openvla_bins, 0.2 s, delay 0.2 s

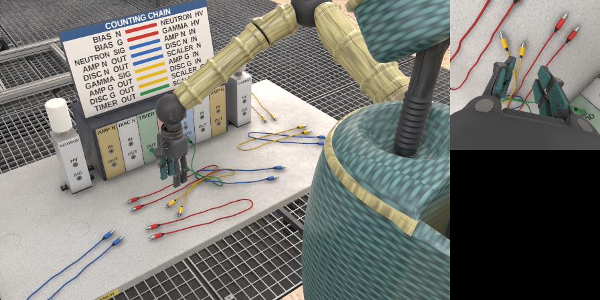R -158 80 1379, -3 84 55, -75 -38 54, 45. Camera 961, -3 -81 -59

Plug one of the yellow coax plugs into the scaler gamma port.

129 131 129 128 128 127 103
